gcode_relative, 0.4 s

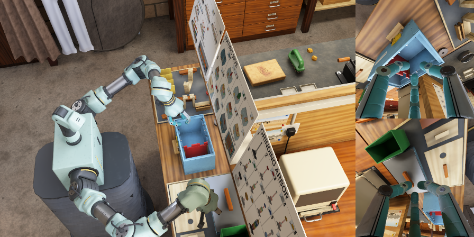R 550 -390 197, 25 16 -96, -60 80 -2, 18, tips 0 -15 147, 14 8 147, -17 10 147. L 514 52 184, 33 -8 -94, 19 98 -2, 25, tips 0 21 147, 18 -11 146, -18 -11 146. Base. Camera 414 -936 1527, 5 60 -80, 98 -16 -7

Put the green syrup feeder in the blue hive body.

T1 G91 G1 X51.1 Y-32.0 Z-20.5 A-9.8 B-6.5 C10.6 S17.1
T2 G91 G1 X-12.1 Y76.7 Z16.1 A-2.5 B0.5 C-15.7 S25.9
